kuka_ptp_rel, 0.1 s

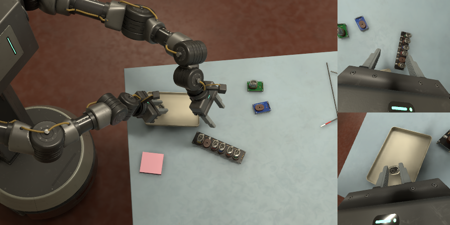R joints 82 -16 -105 59 -33 -9 99, 581 255 37, 31 60 -74, 89 -46 1, 28. L joints 79 20 -50 48 -74 -45 -78, 785 282 140, 52 5 -85, 10 -99 0, 70. Torso joints 734. Camera 1062 -454 1783, -23 36 -90, 86 51 -1

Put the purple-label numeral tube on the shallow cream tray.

R: PTP_REL {A1 -0.01, A2 -0.06, A3 0.08, A4 -0.17, A5 -0.11, A6 0.23, A7 0.02}
R: GRIP(45.2)
